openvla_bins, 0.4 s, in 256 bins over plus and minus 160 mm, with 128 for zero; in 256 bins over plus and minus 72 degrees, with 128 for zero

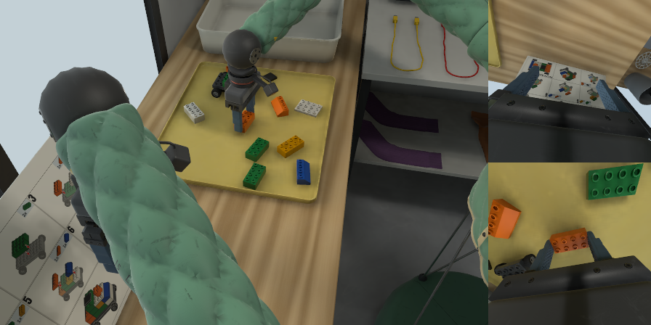R 1 -115 1141, 3 69 73, -43 66 -61, 62. L -157 89 601, 3 69 72, -20 71 -67, 110. Camera 780, -3 -69 -73

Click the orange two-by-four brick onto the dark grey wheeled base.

136 66 133 128 124 124 117 128 128 128 128 128 128 255
